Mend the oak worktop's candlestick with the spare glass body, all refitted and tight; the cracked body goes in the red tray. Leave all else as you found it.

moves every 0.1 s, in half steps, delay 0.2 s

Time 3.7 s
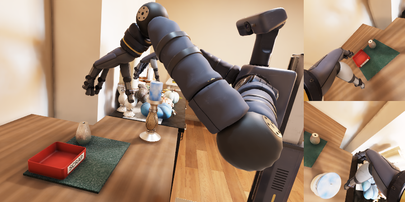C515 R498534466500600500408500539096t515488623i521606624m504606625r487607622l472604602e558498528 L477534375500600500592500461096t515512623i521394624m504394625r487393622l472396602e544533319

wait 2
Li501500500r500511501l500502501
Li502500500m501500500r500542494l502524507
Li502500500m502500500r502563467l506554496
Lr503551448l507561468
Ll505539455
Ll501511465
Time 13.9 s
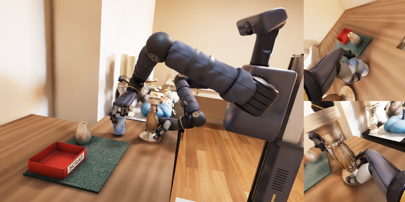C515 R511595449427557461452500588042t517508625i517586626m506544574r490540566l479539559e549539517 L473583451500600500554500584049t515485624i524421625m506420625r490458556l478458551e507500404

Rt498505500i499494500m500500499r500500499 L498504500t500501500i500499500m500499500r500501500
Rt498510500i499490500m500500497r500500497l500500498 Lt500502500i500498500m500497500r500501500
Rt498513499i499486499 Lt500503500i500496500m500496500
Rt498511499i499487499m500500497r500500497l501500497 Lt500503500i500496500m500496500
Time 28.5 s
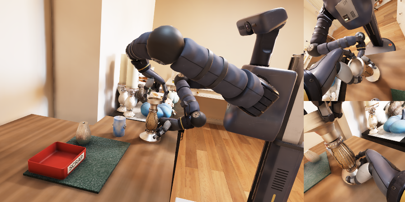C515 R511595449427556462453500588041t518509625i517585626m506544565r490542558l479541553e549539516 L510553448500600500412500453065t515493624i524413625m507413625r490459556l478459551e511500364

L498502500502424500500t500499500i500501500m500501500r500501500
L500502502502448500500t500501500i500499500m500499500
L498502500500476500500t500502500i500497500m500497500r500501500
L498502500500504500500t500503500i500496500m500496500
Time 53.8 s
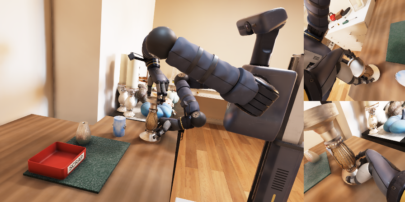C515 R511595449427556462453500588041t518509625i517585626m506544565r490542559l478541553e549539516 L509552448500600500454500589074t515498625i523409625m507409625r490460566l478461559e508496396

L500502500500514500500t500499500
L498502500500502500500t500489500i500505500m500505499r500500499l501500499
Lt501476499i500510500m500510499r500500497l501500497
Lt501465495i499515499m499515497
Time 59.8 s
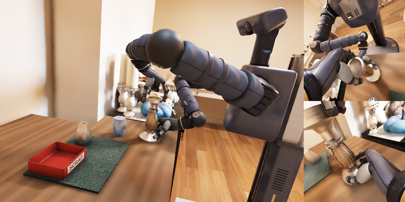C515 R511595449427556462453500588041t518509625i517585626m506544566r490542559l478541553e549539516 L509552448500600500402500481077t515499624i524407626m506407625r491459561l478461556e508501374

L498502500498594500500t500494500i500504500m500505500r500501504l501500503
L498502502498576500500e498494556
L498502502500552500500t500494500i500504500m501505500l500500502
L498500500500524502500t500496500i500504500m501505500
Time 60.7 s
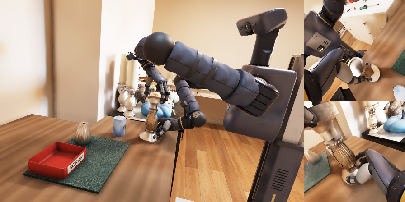C515 R511595449427556462453500588041t518509625i517585626m506544566r490542559l478541553e549539516 L509552449500600500417500556066t515493624i524411625m506411625r490460565l479461559e506500390

L500502498500442498500t503471496m499516498r500500497l501499498
L500502498500416498500t503475497i499513499m499514498r500500497l500500498e506498442
L498500500500402500500t503477497i499510499m499511498r500500497l500500498
L498500500500398500500t503479498m500510499r500500497l500500498e518494417
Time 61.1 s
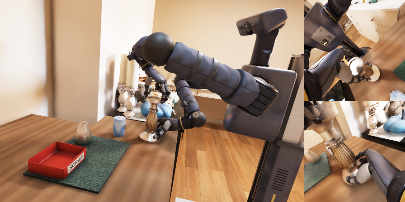C515 R511595449427556462453500588041t518509625i517585626m506544566r490542559l478541553e549539516 L509552449499600500407499536064t514492625i524413626m506412625r490460562l479461556e506501386

L498498500500396498500t503481498i499509500m500509499l500499498
L498496500502396498500t502484499i499507500m500508499r500499498l500499498e530492410
L498496500502406498500t502487499m500507499
L500494500502424500500l500499499e532484438
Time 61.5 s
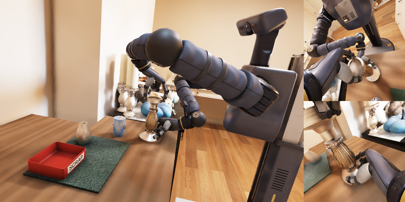C515 R511595449427556461453500588041t518509625i517585626m506544566r490542559l478541553e549540516 L509552448499600499407499464065t515492624i524412625m506412625r491460559l479460553e509500370

L500496502502448500500t501485499m500508499r499499499l500499499
Rt496506500i498493500m500501499r500500499l500500499 L500498502502476500500i500508500
L498500500500494500500r499499499l500499499
L498500500t500484499r500498499
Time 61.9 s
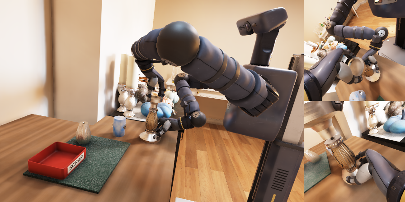C515 R511595449427556462453500588041t518509625i517585626m506544566r490542559l478541553e549539516 L510551448500600500441500419065t516492624i523412625m506412625r490459557l478459552e515497356

hold
hold
hold
Rm500500501 L496484502
L493470508
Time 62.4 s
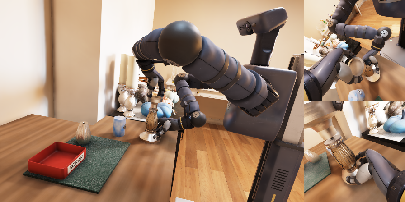C515 R511595449427556462453500588041t518509625i517585626m506545565r490542558l478541552e549539516 L510551448500600500444500417065t516492624i524412625m506412625r490457556l478458551e516497355

Rl501500501 L480470527
L465480548
L449500567
Rm500499501r500500501 L443520576
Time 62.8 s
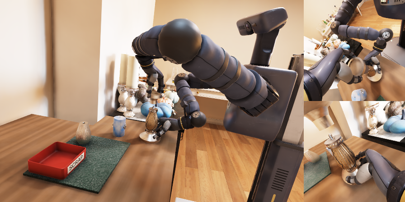C515 R511595449427556462453499588041t518509625i517585626m506545566r490542558l479541553e549539516 L507546452500600500443500418065t516492624i524412625m506412625r490457556l478458551e514495361

L443544572
L450560565
L458576555
L465586546
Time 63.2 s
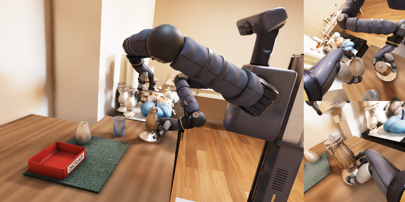C515 R511595449427556462453500588041t518509625i517585626m506544566r490542559l479541553e549539516 L497550466500600500443500418065t516492624i524412625m506412625r490457556l478458551e508498375

L474596532e483550541
L480598523e488546531
L487590513e491544521
L493578508e493540514
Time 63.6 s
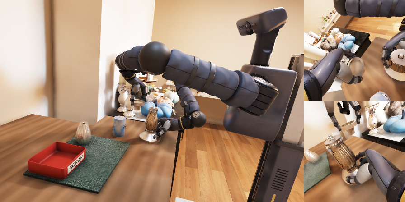C515 R511595449427556462453500588041t518509625i517585626m506544566r490542559l479541553e549539516 L489568476500600500443500418065t516492624i524412625m506412625r490457556l478458551e504509387

L498562504e495532510
L498548502e498522506
L498534500
L498522500t500489499i500506500m500506499
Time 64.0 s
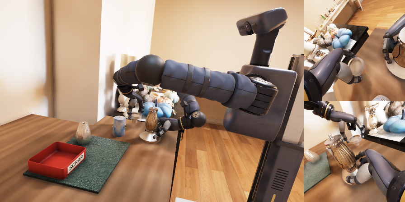C515 R511595449427556462453500588041t518509625i517585626m506544566r490542559l479541553e549539516 L488586478500600500443500418065t516492624i524412625m506412625r490457556l478458551e502518391

L500512500t500496500i500502500m500502500
Lt500501500i500499500m500499500
Lt500502500i500498500m500498500
Lt500503500i500496500m500497500
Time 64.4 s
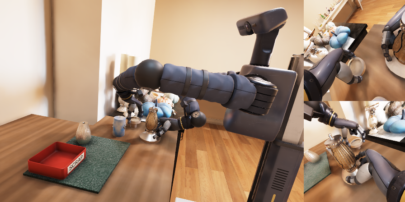C515 R511595449427556462453500588041t518509625i517585626m506544566r490542559l479541553e549539516 L487591478500600500443500418066t516493624i524412625m506412625r490457556l478458551e502520392

Lt500504500i500496500m500496500
Lt500504500m500496500r500502504l500502504
Li500499500m500499500r500501503l500501503
Li500501500r500502507l501502506
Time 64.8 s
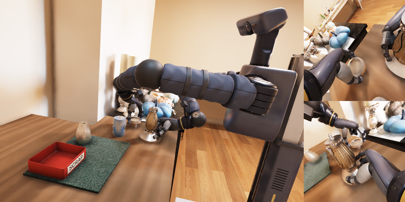C515 R511595449427556462453500588041t518509625i517585626m506544566r490542559l479541553e549539516 L488591478500600500443500418074t515497624i524407625m506408625r490457556l478458551e502520391

Lr500500504l500500503
Lr500500504l500500503
Lr500500502l500500502
Lr500500502
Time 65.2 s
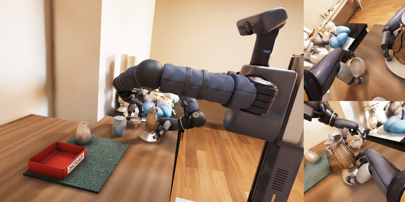C515 R511595449427556462453500588041t518509625i517585626m506544566r490542559l479541553e549539516 L488591478500600500443500418076t515499624i524408625m506407625r490459563l478460557e502520391

L498498500
L498480500500498498500r500501501l501500501
L498458500500496498500t500497500i500503500m500503500r500501502l501501501
L502438498500484500500t500494500r500501501e505458480
L504430494500470500500t500496500i500504500m500503500e510442467
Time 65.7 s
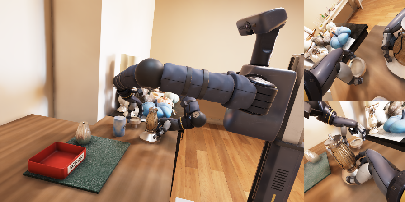C515 R511595449427556462453500588041t518509625i517585626m506544566r490542559l479541553e549539516 L487588478500600500444500417076t515499624i524408625m506407625r490459565l479460559e502519391

L509426487500462500500t500497500e517432453
L511430479500462500500t500492500i500505500m500505500r500500498l500500499e521432451
L518434471500462500500t499496500m500505500r500500501l500500501e526438446
L524440466500462498500t499495500i500506500m500505500r500500501l500500501e528450438
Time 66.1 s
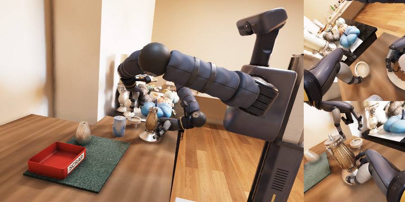C515 R511595449427556462453500588041t518509625i517585626m506544566r490542559l479541553e549539516 L489572476500600500464500407067t516494624i524412625m506411625r490460566l479461559e504508384

L531448458500462498500t500501500i500501500m500501500r500500501l500500501e532452436
L535458452500462500500t500495500i500503500m500502500r500500499l500500499e540448437
L540466447500462500500t500499500m500503500r500500499l501500500e542458437
L544476443498462498500t500495500i500504500l500500499e541474431
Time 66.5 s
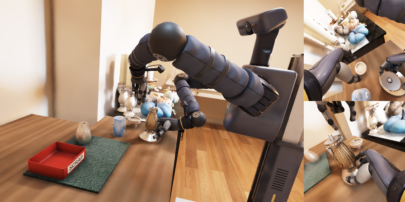C515 R511595449427556462453500588041t518509625i517585626m506544566r490542559l479541553e549539516 L495560468500600501492501400058t515489624i524417625m506416625r490460566l479461560e510496371

L544486441498462498500t500501500i500501500l500500501e539490430
L542494443500462498500i500499500r500500501e537502432
L535504450500468498500e528514444
L527512462498474500500i500499500e515522459
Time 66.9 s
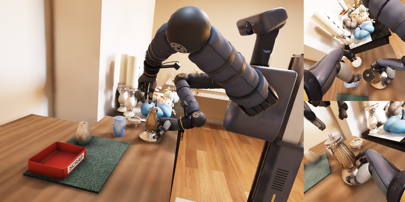C515 R511595449427556462453499588041t518509625i517585626m506544566r490542559l479541553e549539516 L506555454500600501523501403053t515487624i524420625m506418625r490460566l478461560e521490353

L513526481498484500500l500500499e497528478
Rl500499500 L502536494t500496500i500504500m500504500e486532493
L498534500t500495500i500505500m500505500
L500526500t500499500i500501500m500502500
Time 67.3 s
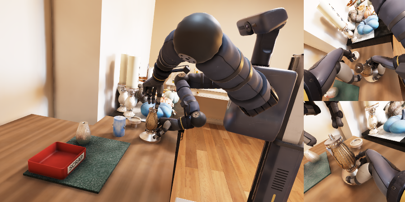C515 R511595449427556462453499588041t518509625i517585626m506544566r490542559l479541553e549539516 L510559448500600501535501406054t515487624i524419625m506419625r490460566l478461560e523494347

L500514500t500495500i500502500m500502500r500500499
Lt500498500i500502500m500502500
Lt500495500m500503500
Lt500498500i500503500m500503500
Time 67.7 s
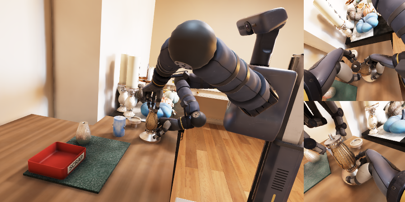C515 R511595449427556462453500588041t518509625i517585626m506544566r490542559l479540554e549539516 L510563448500600500535500406045t515483624i524422625m506423625r490460566l478461559e521497347

Lt500496500i500505500m500505500
Lt500496500m500505500
Lt500496500i500505500m500505500
Lt500499500i499500500m500501500
Lt500493499i499503500m500503499
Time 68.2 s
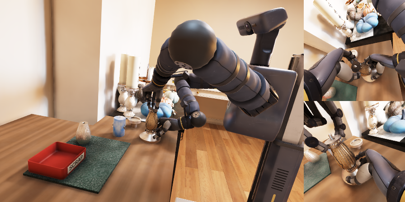C515 R511595449427556462453500588041t518509625i517585626m506544566r490542559l479540554e549539516 L510563448500600500535500406035t515479625i524428625m506429626r490460566l478461559e521497347

Lt501486497i499505499m500506498r500500497l501499498
Lt501482496i500508498m500508497
Lr500500497l501499497
Lt501483496i499509498m500510497r500500497
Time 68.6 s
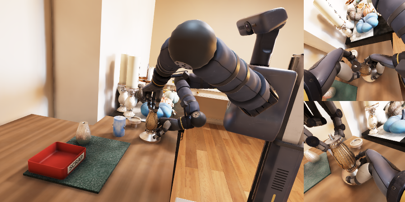C515 R511595449427556462453500588041t518509625i517585626m506544566r490542559l479540554e549539516 L510563448500600500535500406034t515477624i523429625m506429625r490460564l479461558e521497347

Lr500500497l500500498
Lr500500497l500500498
Lt501482496r500500497l500500498
L498498502
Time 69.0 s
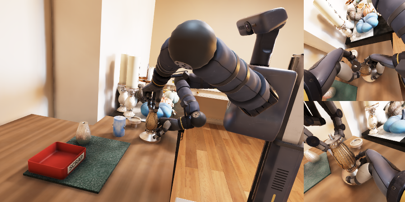C515 R511595449427556462453500588041t518509625i517585626m506544566r490542559l479540554e549539516 L510563448500600500535500406033t515477624i524429625m506430625r490460560l479460555e521497347

L498478502m500509498r500499498l500499498
L498458500
L497450492
L495454480r499499499l500499498
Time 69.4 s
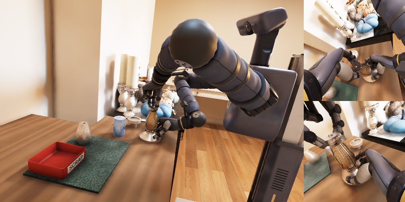C515 R511595449427556462453500588041t518509625i517585626m506544566r490542559l479540554e549539516 L510560449500600500535500406033t515477624i524429625m506430626r491460558l479459553e521497347

L489476455
L482502433e536538438
L479532416m499509497r500499499
L480554414e543586429
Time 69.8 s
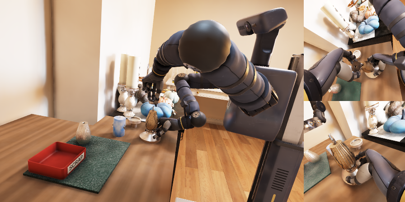C515 R511595449427556461453500588041t518509625i517585626m506544566r490542559l479540554e549539516 L508553442500600500535500406033t515477624i524429625m507430626r490459557l478458551e525498341

L481572421
L481582431
L484590443
L487596453
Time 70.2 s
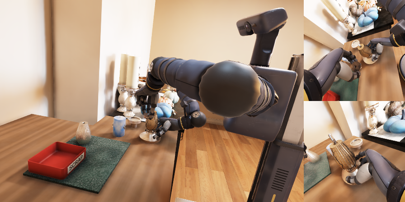C515 R511595449427556462453499588041t518509625i517585626m506544566r490542559l479540554e549539516 L504565424500600501535501406033t515477624i524429625m506430626r490458556l478458551e535514326

L492596465
L495592478
L497574490
Re502504500 L498556498e494514504
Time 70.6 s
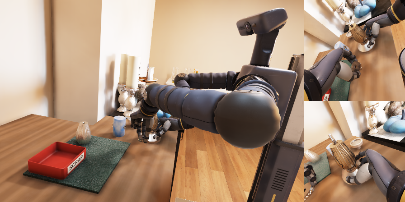C515 R511595449427556462453499588041t518509625i517585626m506544566r490542559l479540554e549539516 L502586415500600500535500406033t515477624i524429625m506430626r490458556l478458551e542524320

L498538500
L500528500t501487497i500506499m500507498r500499500
Lt500495499i500502499m500502499
L498504500t500501500i500499500m500499500r500501500
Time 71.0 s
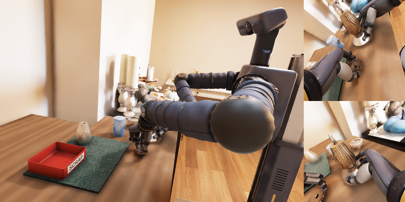C515 R511595449427556462453500588041t518509625i517585626m506544566r490542559l479540554e549539516 L502597414500600500535500406033t515477624i524429625m506430626r490458556l478458551e541527321

Lt500502500i500498500m500498500r500501500
Lt500503500i500497500m500497500
Lt500504500i500496500m500496500
Lm500496500r500500503l500502504
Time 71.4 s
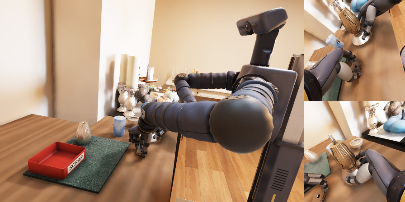C515 R511595449427556462453500588041t518509625i517585626m506544566r490542559l479540554e549540516 L502598414500600500535500406038t515480624i524427625m506427626r490458556l478458551e540527321

Lr500501503l500501503
Lr500501507l501502506
Ll501501503
Ll500500502
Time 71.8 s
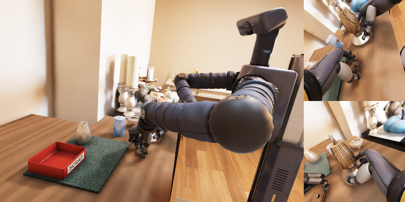C515 R511595449427556462453500588041t518509625i517585626m506544566r490542559l479540554e549540516 L502598414500600500535500406044t515483625i524424625m506424626r490459559l478460554e540527321

Lm501500500r500500502l500500502
Lr500500502
L500498500t500504500i500496500m500496500r500500502
L500478500t500512500i500487500m500488500l500500502
L500452502t500503500i500496500m500497500
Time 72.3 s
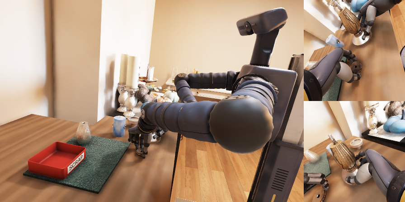C515 R511595449427556462453500588041t518509625i517585626m506544566r490542559l479540554e549540516 L502598414500600500535500406045t515483625i524424625m507423626r490460565l478461558e540527321

L500424506t500508500i500492500m500492500
L501404512t500506500i500495500m500494500
L503396520i500494500
L506398532
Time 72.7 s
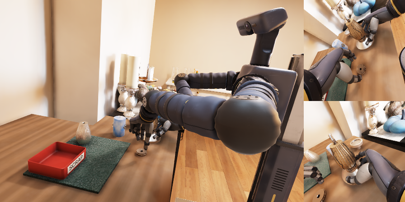C515 R511595449427556462453499588041t518509625i517585626m506544566r490542559l479540554e549540516 L502585414500600500535500406062t515492625i524414625m506415626r490459566l478461560e542526320

L509404549e462460528
L512416565
L515434581
L520454594500502498500
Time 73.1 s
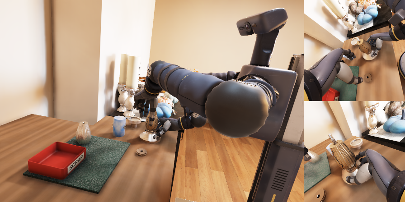C515 R511595449427556462453499588041t518509625i517585626m506544566r490542559l479540554e549540516 L504561425500600500535500406071t515496625i524410625m506410626r490459566l478461560e535518326

L522476596
L518498589
L512514563e464470554
L506528532e480490529
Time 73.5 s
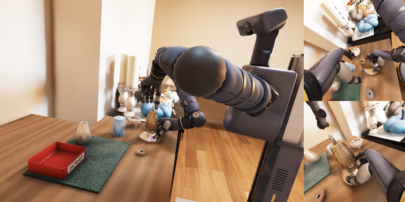C515 R511595449427556462453500588041t518509625i517585626m506544566r490542559l479540554e549540516 L509555444501600500534500406071t515496625i524410625m506410626r490459566l478461560e521507341

L501554510e487514511
L500576502e488530505
L498576500e490528503
Rm500500501r500499501l500500501 L498562500t500497500i500505500m500504500
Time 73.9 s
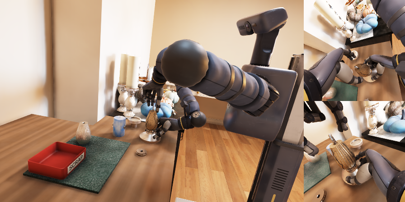C515 R511595449427556462453499588041t518509625i517585626m506544566r490542559l479540554e549539516 L510564449501600500534500406071t515496625i524410625m506410626r490459566l478461560e518507346

L500544500t500496500m500505500
L500528500
L498514500t500500499i500501500m500501500
Lt500495500i500504500m500503499r500500499l501500499
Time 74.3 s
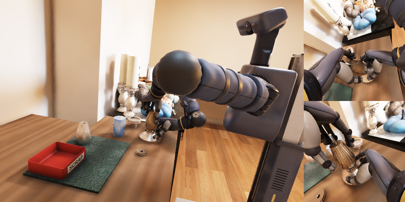C515 R511595449427556462453500588041t518508625i517585626m506544567r490541560l478540554e549539516 L510575449501600500534500406065t515494625i524414625m506414626r490459566l478461560e516512347

Lt500498500i500501500m500501500r500500501l501500500
Lt500495500i500503500m500503499r500501500
Li500503500m500503500r500500501
Lt500496500i500505500m500505500
Lt500495500i500505500m500505500
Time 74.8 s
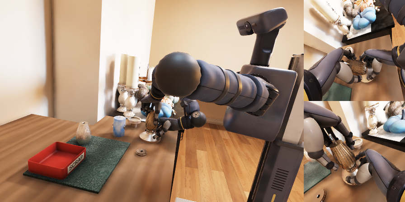C515 R511595449427556462453500588041t518508625i517585626m506544567r490541560l478540554e549539516 L510577449501600500534500406059t515490624i524417625m506416625r490460566l479461559e516513347

Li500505500m500505500
Lt500501500i500504500m500505500
Lt500494500m500502500r500500499l500500499
Lt501485498i499505499m500504499r500500497l500500497
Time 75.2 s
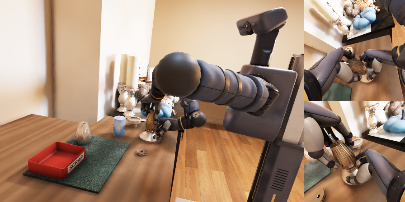C515 R511595449427556462453500588041t518508625i517585626m506544567r490541560l478540554e549539516 L510576449501600500534500406050t515487624i524423625m506422625r490460566l479461560e516513347

Lt501479497i499507499m500506498
Lm500507498r500500497
Lt501480497i499511499m500510498r500500497l501500498
Ll501499498
Lr500500497l501499498
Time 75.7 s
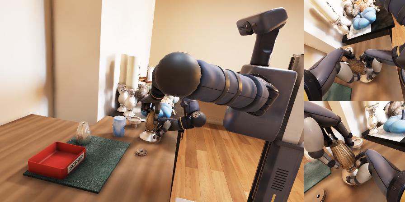C515 R511595449427556462453500588041t518508625i517585626m506544567r490541560l478540554e549539516 L510576449501600500534500406047t515484624i524423625m506422625r490460563l479460557e516513347

L498498500i499510498r500500497l500500498
L498480500
L498454500t502481497r500499497l500500498
L498426500
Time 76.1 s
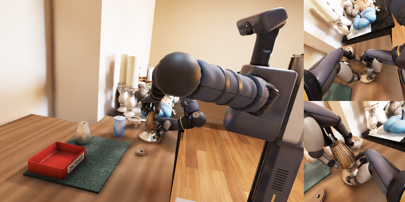C515 R511595449427556462453500588041t518508625i517585626m506544567r490541560l478540554e549539516 L510576449501600500534500406047t515485624i524424626m506423625r491460560l479460554e516513347

L498404500e514462497
L498396502t502482497i499509499r499499499l500499499e516454495
L498404500
L492430493500494500500
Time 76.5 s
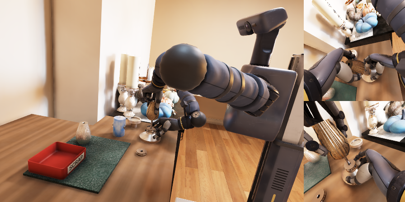C515 R511595449427556462453500588041t518508625i517585626m506544567r490541560l478540554e549539516 L510562449500600500534500406047t515485625i524424625m507423625r491459557l479460552e518507345

L481458485500488500500r500499499l500499499
L458484465500480500500m499509498
L437504448500472500500t501482497r500499499
L426518435500466500500m500508498
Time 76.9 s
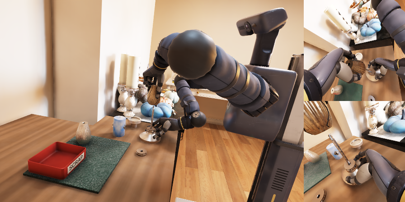C515 R511595449427556462453500588041t518508625i517585626m506544567r490541560l478540554e549540516 L507545446500600501540500408047t516485625i524424626m507423625r490458556l478458551e522503342

L422526431500462500500e524524466
L422530431498462500500
L422532433498462500500
L422534433500462500500
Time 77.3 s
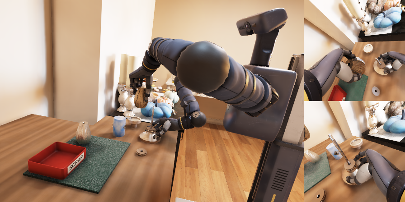C515 R511595449427556462453499588041t518509625i517585626m506544567r490541560l478540554e549540516 L493549434500600501559501420047t515485625i524424626m506423625r490457556l478458551e526508336

L422534433500462500500
L422536433500462500500
L422536433498462502500e509512489
L422536433498464502500e504508494
